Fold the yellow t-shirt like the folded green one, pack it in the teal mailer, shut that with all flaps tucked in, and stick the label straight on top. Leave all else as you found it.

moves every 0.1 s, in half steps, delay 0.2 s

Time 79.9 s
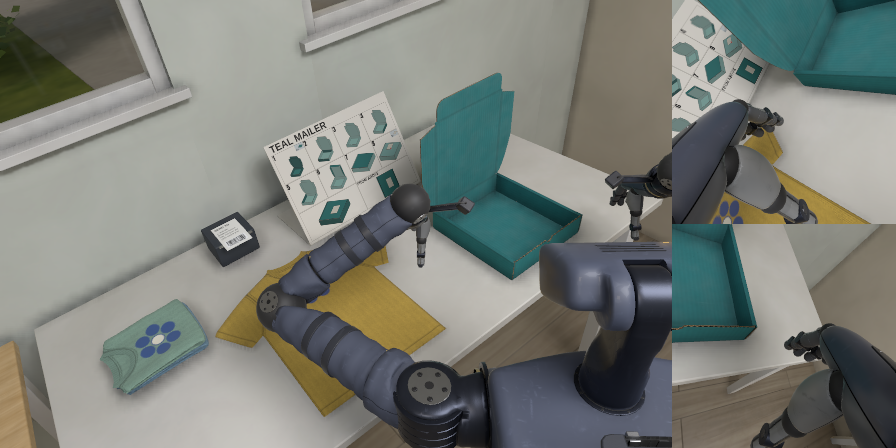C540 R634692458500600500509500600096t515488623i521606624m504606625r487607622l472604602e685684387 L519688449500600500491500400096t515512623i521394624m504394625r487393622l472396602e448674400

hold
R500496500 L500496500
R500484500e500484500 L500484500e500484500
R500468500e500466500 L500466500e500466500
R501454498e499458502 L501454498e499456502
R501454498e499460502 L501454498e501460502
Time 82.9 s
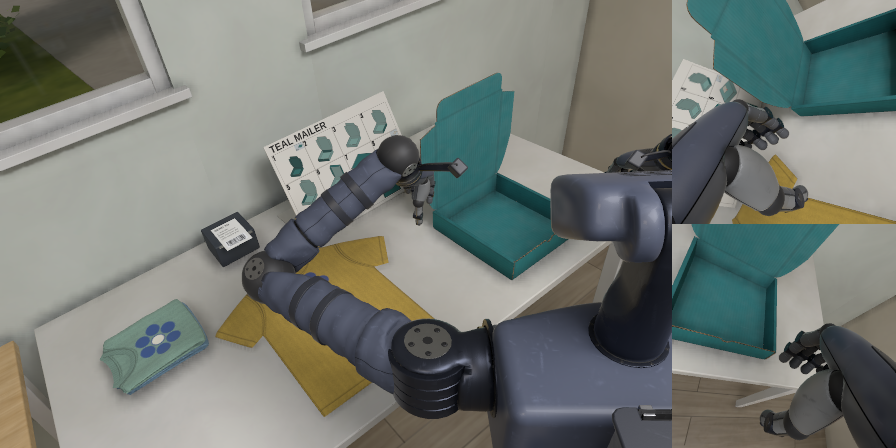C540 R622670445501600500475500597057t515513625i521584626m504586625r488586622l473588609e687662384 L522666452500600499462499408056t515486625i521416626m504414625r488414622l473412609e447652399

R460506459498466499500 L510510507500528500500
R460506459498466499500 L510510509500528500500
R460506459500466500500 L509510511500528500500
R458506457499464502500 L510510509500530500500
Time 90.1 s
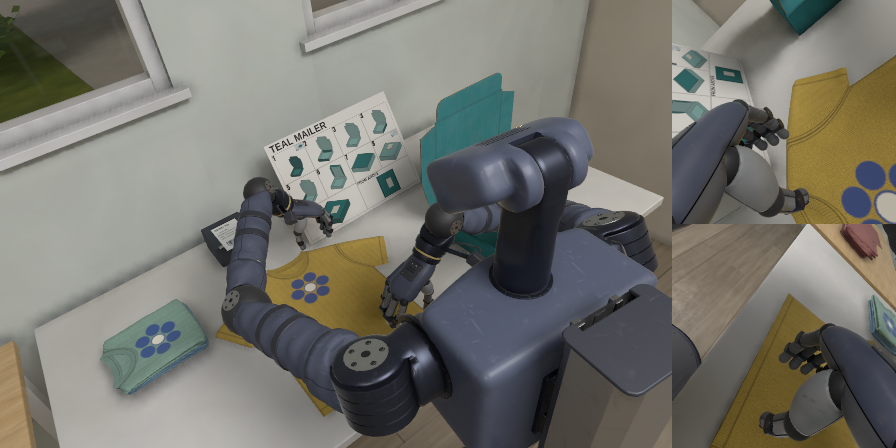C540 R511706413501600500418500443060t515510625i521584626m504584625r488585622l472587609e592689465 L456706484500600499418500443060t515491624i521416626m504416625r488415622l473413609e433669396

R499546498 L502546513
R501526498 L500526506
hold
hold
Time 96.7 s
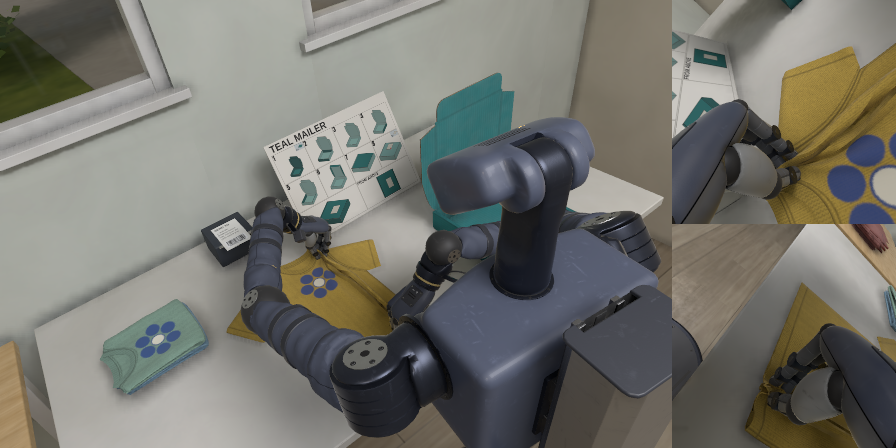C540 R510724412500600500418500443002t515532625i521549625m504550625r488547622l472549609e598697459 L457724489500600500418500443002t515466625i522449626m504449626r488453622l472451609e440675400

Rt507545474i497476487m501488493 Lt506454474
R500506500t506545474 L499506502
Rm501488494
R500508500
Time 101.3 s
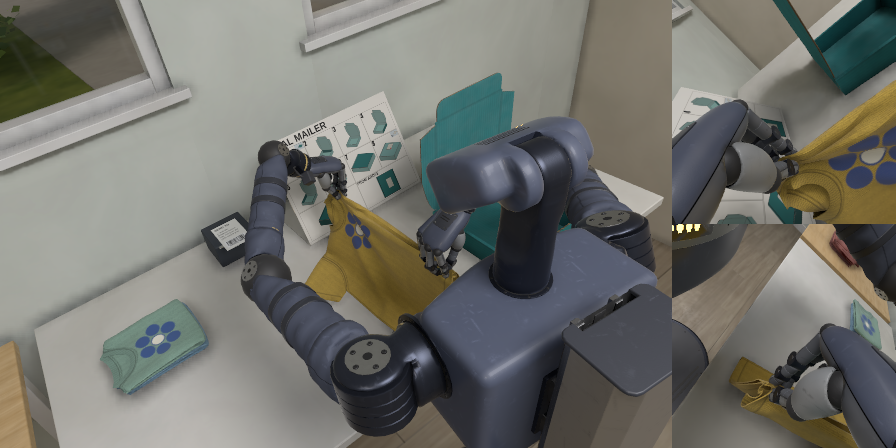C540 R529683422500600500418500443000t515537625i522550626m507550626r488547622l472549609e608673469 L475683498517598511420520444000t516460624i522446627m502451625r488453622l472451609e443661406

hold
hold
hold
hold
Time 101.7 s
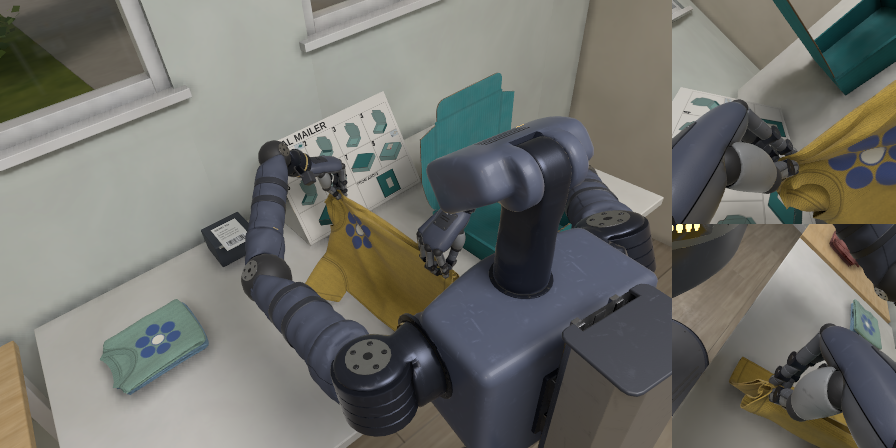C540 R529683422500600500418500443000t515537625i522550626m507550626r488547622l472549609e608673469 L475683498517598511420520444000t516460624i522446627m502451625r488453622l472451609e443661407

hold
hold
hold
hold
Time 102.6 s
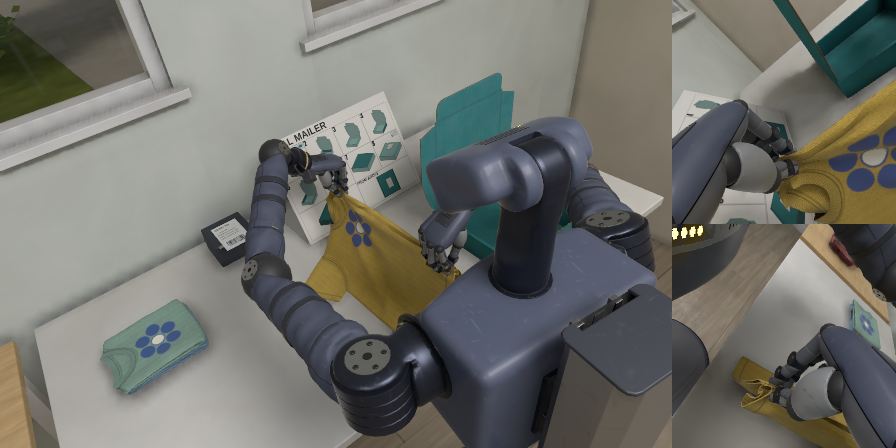C540 R530681423500600500418500443000t515537625i522550626m507550626r488547622l472549609e609672470 L477681499518598513420522444000t516460624i522446627m502451625r488453622l472451609e444660407

R528448510499500498500 L528446510507500492500
R525442507 L524442509507500490500
R521436506 L519438506507500492500
R515434504 L514434502507500492500e501470502
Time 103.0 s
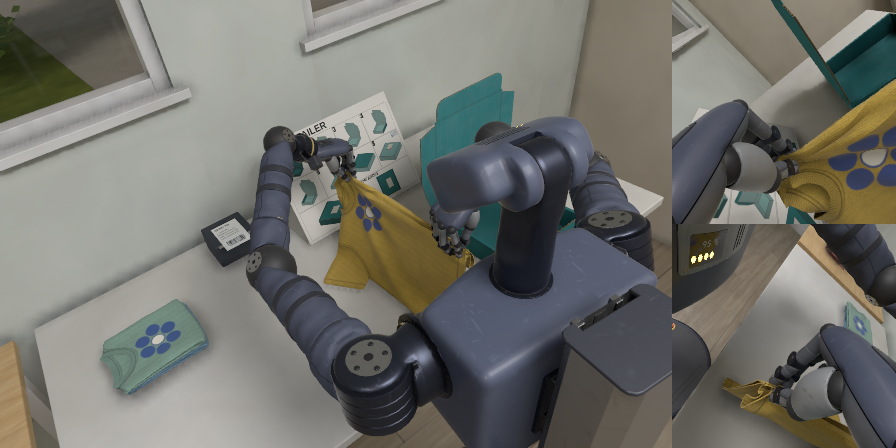C540 R536671425500600500418500443000t515537625i522550626m507550626r488547622l472549609e614666470 L483671502524596516421529445000t516460624i522446627m502451625r488453622l472451609e446657409

R508432500 L509432498507500492500
R505434497 L502434499506500493500
R504438499 L502438499504500495500
R504444499 L502444499504500495500
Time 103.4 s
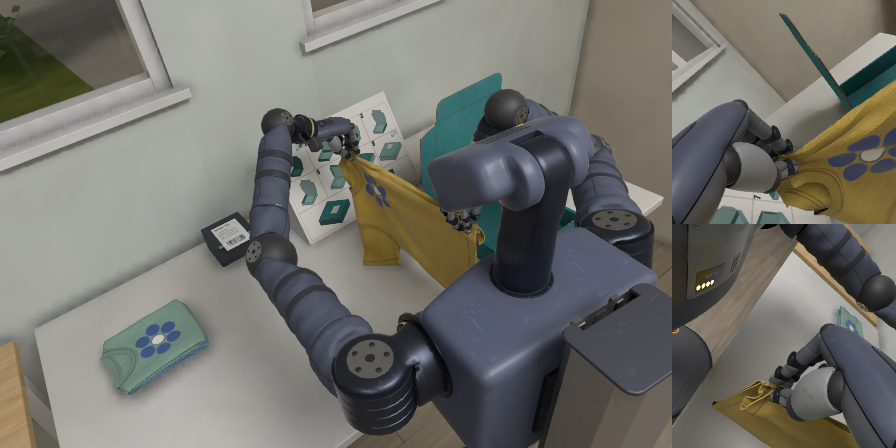C540 R540656426500600500418500443000t515537625i522550626m507550626r488547622l472549609e612657472 L487656503530593521424537447000t516460624i522446627m502451625r488453622l472451609e447651410

R502450499 L502450499504500495500
R501460498 L501462498
R500470500 L500470500501500498500
R500484500 L502484501501500498500
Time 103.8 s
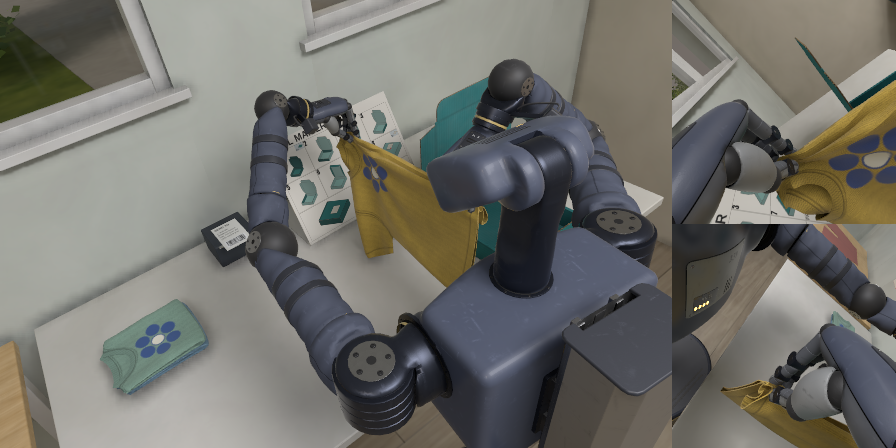C540 R541645426501600500418500443000t515537625i522550626m507551626r488547622l472549609e608648473 L487645503533591524425541448000t516459624i522445627m502451625r488453622l472451609e449645411

hold
L500500500
L498500499
hold
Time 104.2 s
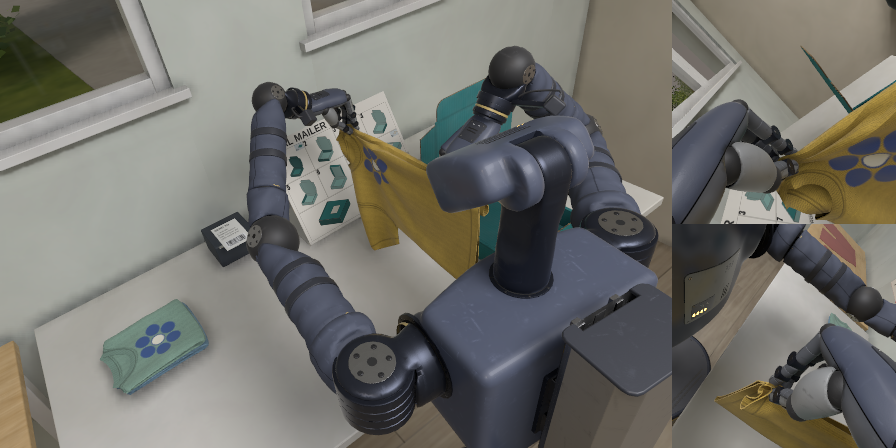C540 R541639426501600499418500443000t515537625i522550626m507551626r488547622l472549609e606646474 L488640502535591524426542448000t516459624i522445627m502451625r488453622l472451609e450642412

hold
hold
hold
hold
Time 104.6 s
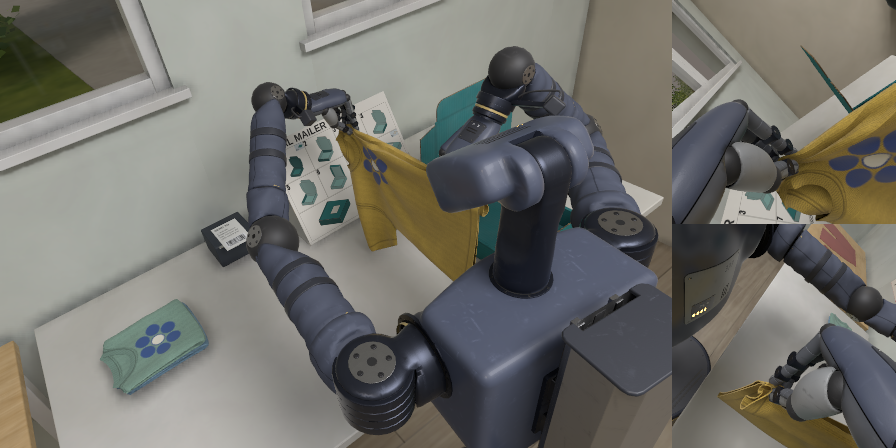C540 R541640426501600500418500443000t515537625i522550626m507551626r488547622l472549609e606646474 L488640502535591524426542448000t516459624i522445627m502451625r488453622l472451609e450642412

hold
hold
hold
hold
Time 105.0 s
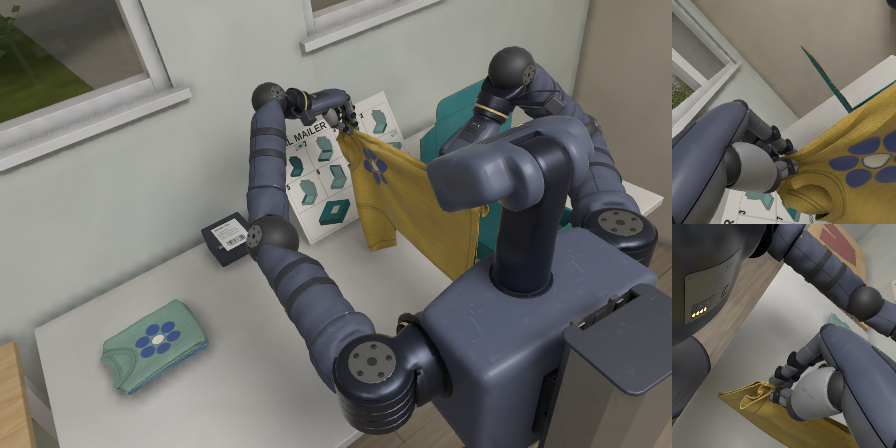C540 R541640426501600500418500443000t515537625i522550626m507551626r488547622l472549609e606646474 L488640503535591524426542448000t516459624i522445627m502451625r488453622l472451609e450643411

hold
hold
hold
hold
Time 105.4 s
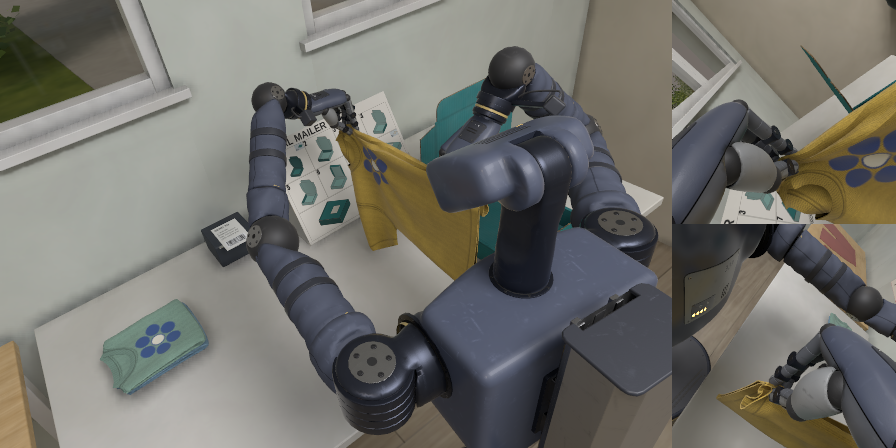C540 R541640426501600500418500443000t515537625i522550626m507550626r488547622l472549609e606646474 L488640503535591524426542448000t516459624i522445627m502451625r488453622l472451609e450643411

hold
R495512494 L493510496
R488524490 L486522492
R482528489502500501500 L480530490
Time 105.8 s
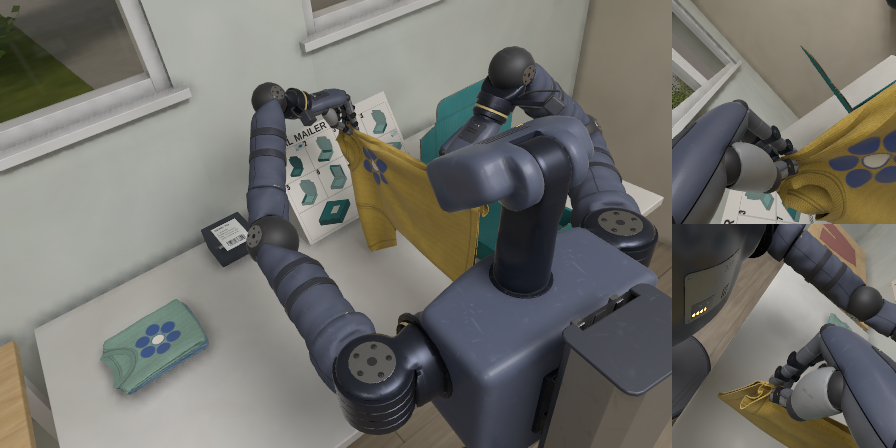C540 R541640426501600500418500443000t515537625i522550626m507550626r488547622l472549609e606646474 L488640503535591524426542448000t516459624i522445627m502451625r488453622l472451609e450643411

R479530488 L478530489
R477530485 L475530486
R475530485 L473530484
R470530481 L468530482e473524480
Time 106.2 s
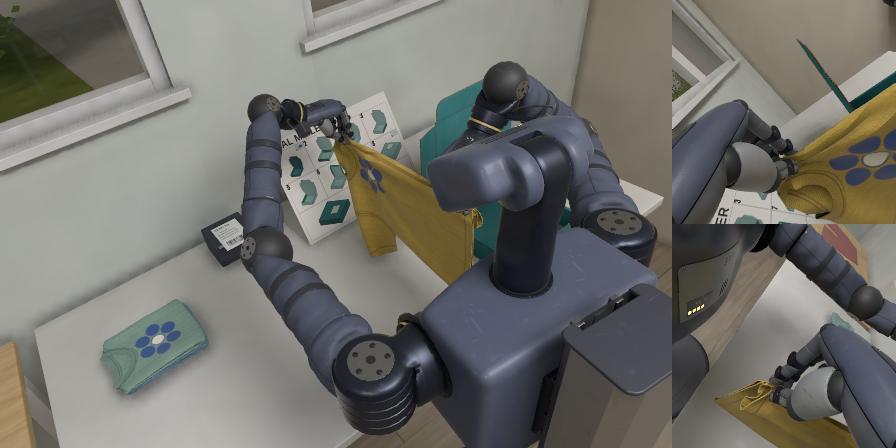C540 R537646424500600500418501443000t515537625i522550626m507551626r488547622l472549609e604648474 L484646500535591524426542448000t516459624i522445627m502451625r488453622l472451609e446648409

R465532477501500498500 L464532481e471522477
R459532476 L461532478e471522477
R457532477502500499500 L457532475
R455534475 L455534475
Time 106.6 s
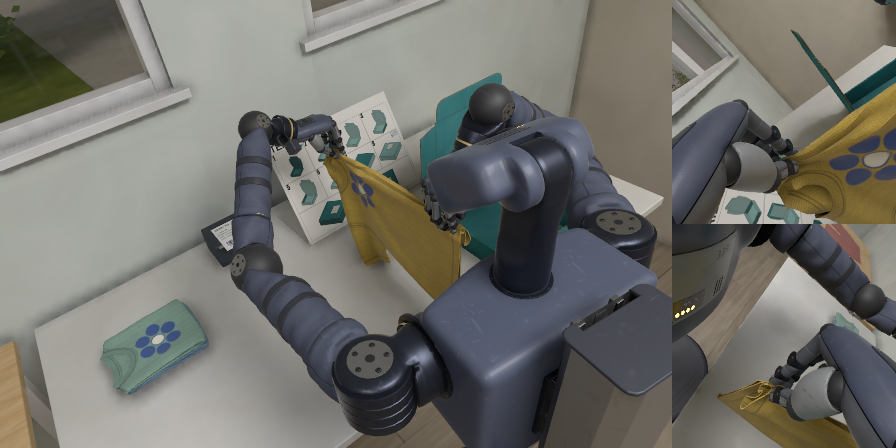C540 R532652420501600500418501443000t515537625i522550626m507551626r488547622l472549609e598651475 L478652497535591524426542448000t516459624i522445627m502451625r488453622l472451609e440654405

R453534474 L455534475
R453536474501502498500 L453538474
R453540474 L453540474
R451542473502500499500 L453542476
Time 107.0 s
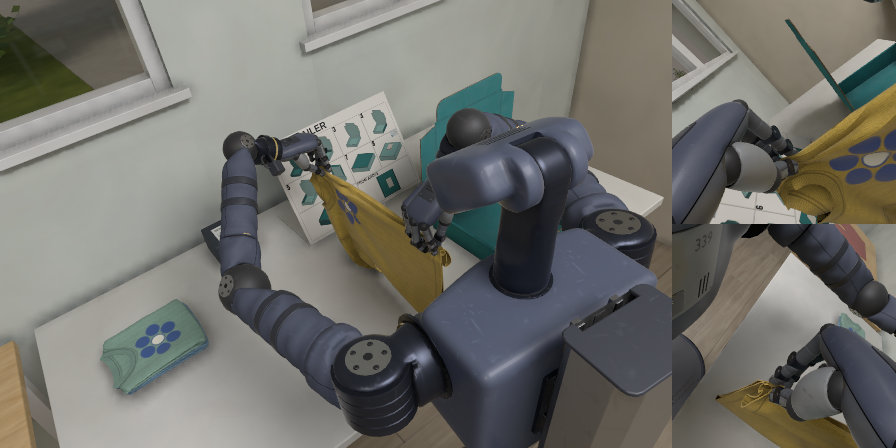C540 R521660414502600502418503443000t515537625i522550626m507551626r488547622l472549609e588652475 L467660491535591524426542448000t516459624i522445627m502451625r488453622l472451609e434660399

R451544473503500497500 L453544476
R451546473503500497500 L453546474
R451546473503500497500 L453546474500502500500
R451546473 L451546473
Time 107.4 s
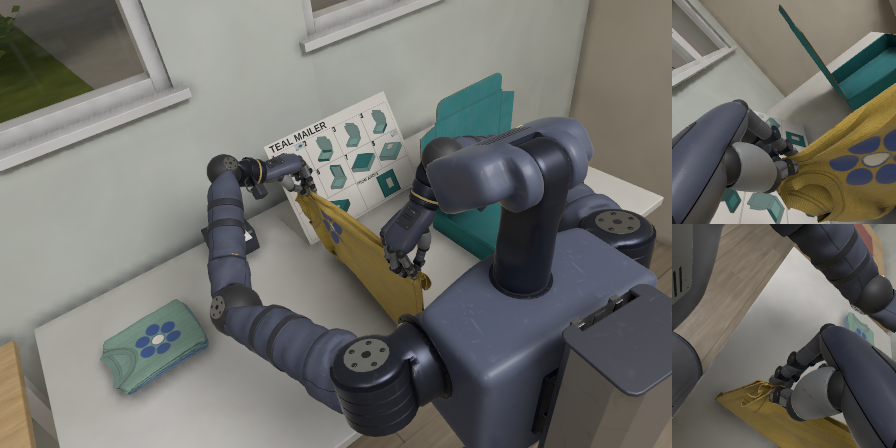C540 R510670409505600503418506443000t515537625i522550626m507551626r488547622l472549609e576655473 L457670486535591524426542448000t516459624i522445627m502451625r488453622l472451609e429666392

R453548474502500499500 L451548475e484514470
R453548474503500497500 L453548476
R451548473503502497500 L453548474500500500500
R453550474504502495500 L455548475501500498500
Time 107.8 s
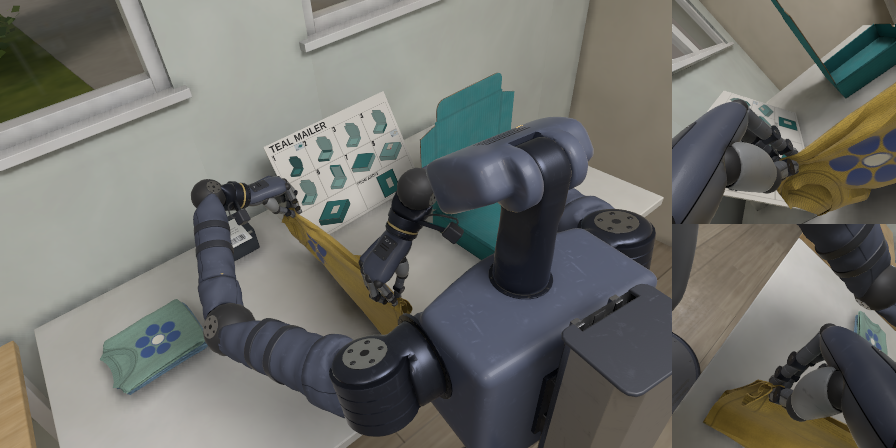C540 R500680403508600505418509443000t515537625i522550626m507551626r488547622l472549609e565658470 L446680480535590524425543449000t516459624i522445627m502451625r488453622l472451609e426671386

R455550475504500495500 L457548475501500496500
R455548475503500497500 L457548475
R457546475503500497500 L457546475502500499500
R459546476504500495500e459500476 L461546478502500499500
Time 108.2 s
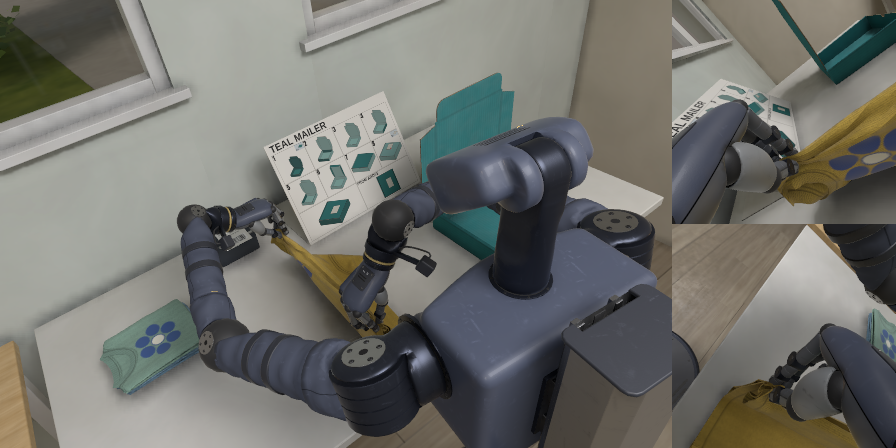C540 R491690398511599507418514444000t515537625i522550626m507551626r488547622l472549609e554662465 L437690475536590525426544449000t516459624i522445627m502451625r488453622l472451609e424675381

R461544476504500495500e462476481 L462544479501500498500
R462542479503500497500e464468481 L462544479501500498500
R464542481503502497500 L464542479502500499500
R466540482503502497500 L468538480502500499500
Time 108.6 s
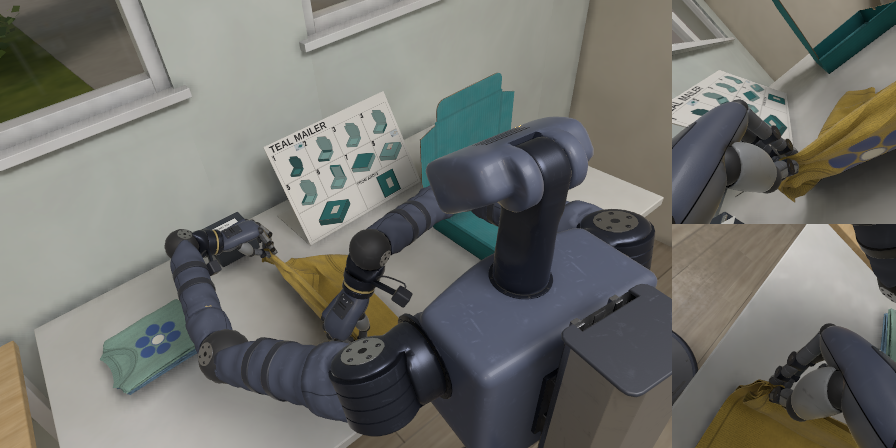C540 R480701392516598510419519444000t515537625i522550626m507550626r488547622l472549609e545661460 L427701469538589526427546450000t516459624i522445627m502451625r488453622l472451609e423678378

R470538481502500499500 L468536480501500498500
R472536481502500499500 L472536481501500498500
R474534482503500497500 L473534484501500498500
R475530485 L475532485501500498500
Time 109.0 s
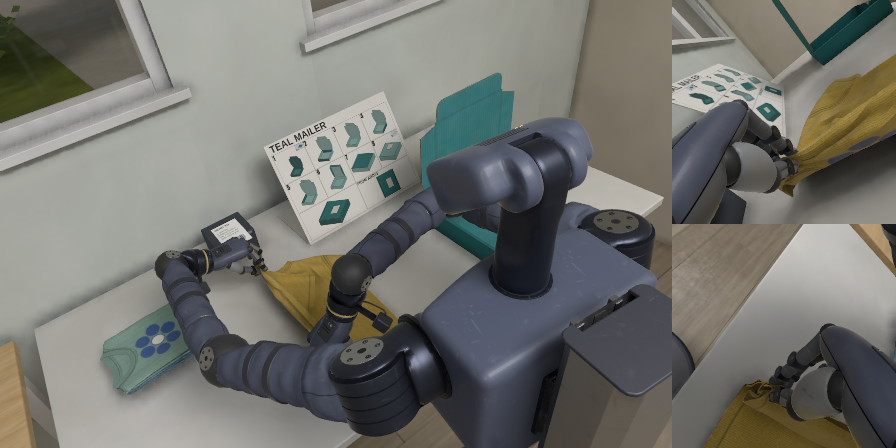C540 R473710388518598513420522445000t515537625i522550625m507550626r488547622l472549609e537662454 L419710464539588527428548450000t516459624i522445627m502451625r488453622l472451609e424680377

R477528485502500499500 L479528488
R481526486e484524477 L481526488501500498500
R482522489501500498500e488536476 L482522491
R489514495e494526484 L491512495
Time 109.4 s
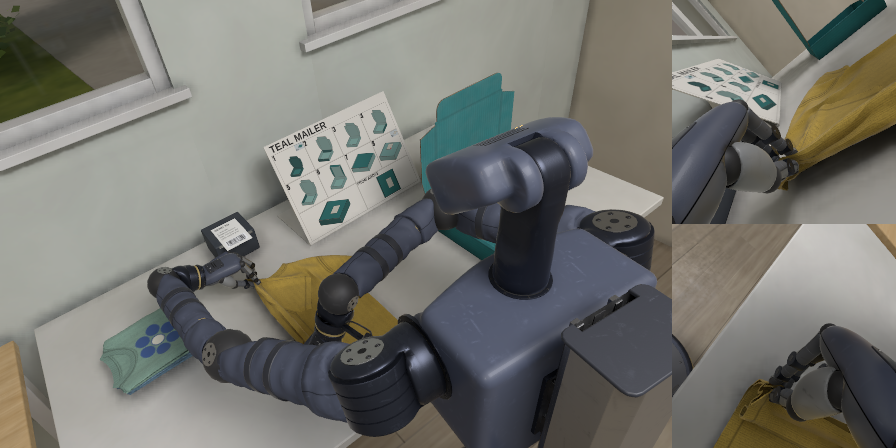C540 R467717384520597515420525445000t515537625i522550625m507550626r488547622l472549609e532664448 L414718461541587528429549450000t516459624i522445627m502451625r488453622l472451609e425679379

hold
hold
hold
Rt506543476 L500500500i496530485
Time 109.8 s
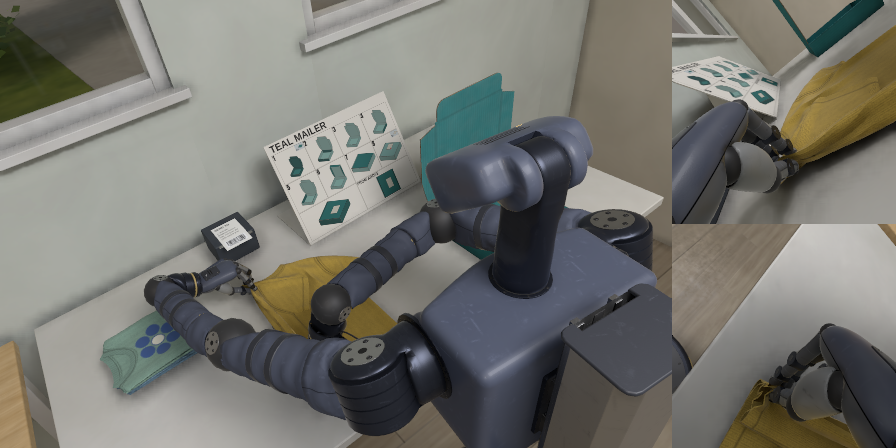C540 R465721383521597515420526445000t515536625i521550625m507550626r488547622l472549609e530669445 L412721459541586529429550451000t516459624i522445627m502451625r488453622l472451609e426677383

Rt504530486i498487494m498495496r499507501l498507501 L498500499t503472485i498519491m503505496r499493501l498494501
R501498498t501503497i500508500m498512500r499517501l498516502 Lt500500497i499496499m502488500r499482501l498483502
Rt500483500i500523500m498525501r499525500l499523501 L500498500t499520500i501482499m500477501r500476501l500476500
Rt501478501i500522500m499521500r500517499l502521499 Lt499525501i503481499m501480500r500479499
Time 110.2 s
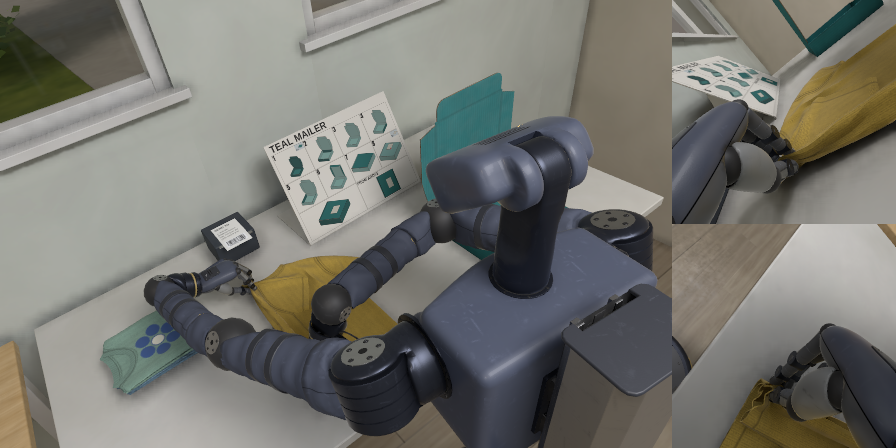C540 R465721383521597515420526445000t514537624i521551626m505552625r487551623l471553610e530669445 L411721459541587528429550450000t516459624i518443627m503449625r487449622l471447610e426676383

Rt500480501i500518499m499514499r501509499 Lt499523501i502483498m501484499r501489499
Rt500493500i500507499m500504499r501506499l501506499 Lt500509500i501494499m501494499r500495499l501494499
Ri500501500m500501500 Lt500501500m500497500
Rt500501500 Li500501501m500500501l501497500
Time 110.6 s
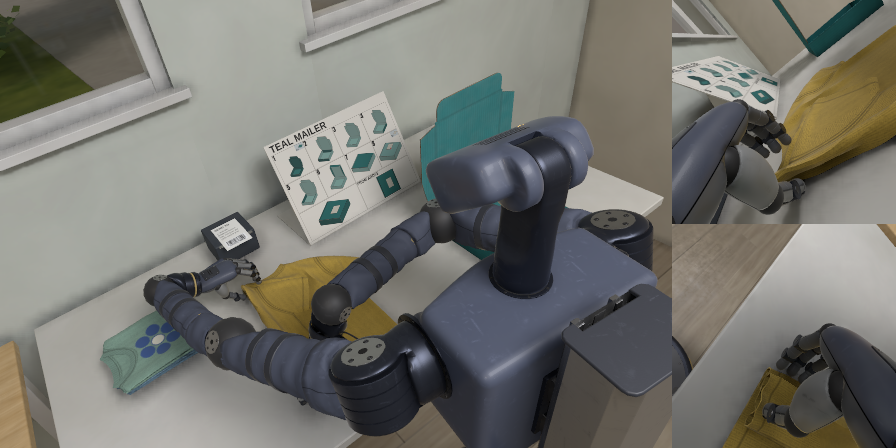C540 R465721382521597515420526445043t515518625i521575625m504575625r487572622l472576610e530669445 L411721459541587528429550451043t515483624i521424625m504425625r487426622l471426609e426676383

hold
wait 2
L501498498
hold
R498498499 L500498500
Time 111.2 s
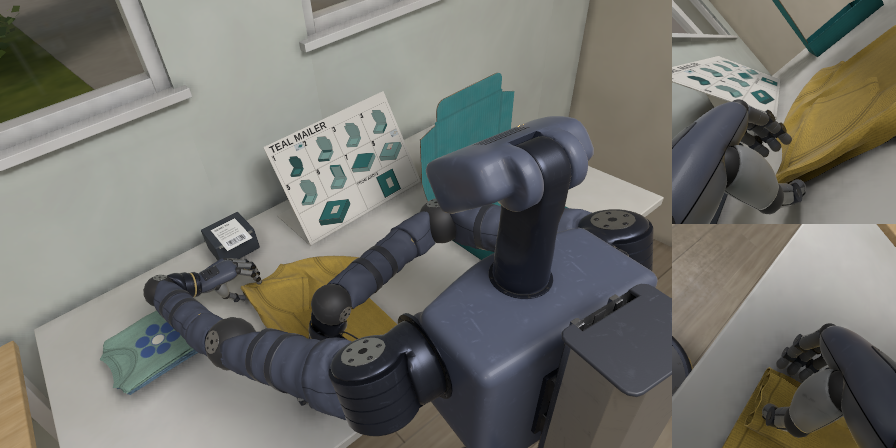C540 R465721382521597515420526445042t515518624i521575626m504575625r487576621l472578610e530669445 L411721459541587528429550451043t515482624i521424626m504424625r487424622l472422609e426676383

L500498500
L500496500
hold
L498498499
